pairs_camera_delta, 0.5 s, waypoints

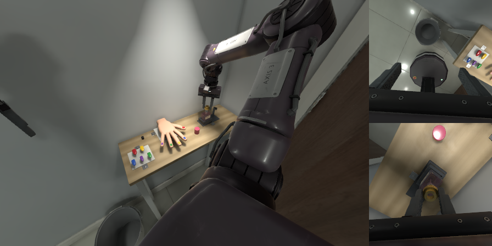R 130 -94 701, 0 75 66, -96 -19 21, 29. L -395 52 247, 0 75 66, 55 -55 62, 110. Base. Head -57 41. Camera 1310, 0 -75 -67

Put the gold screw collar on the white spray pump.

R: position x=+0 y=+14 z=+13 rotation rx=+0.1 ry=+0.0 rz=+0.0 grip=-6 | L: position x=+0 y=+0 z=+0 rotation rx=+0.1 ry=+0.0 rz=+0.0 | base forward=+0 left=+0 turn_left=+0.0 | head pan=+0.1 tilt=-0.1
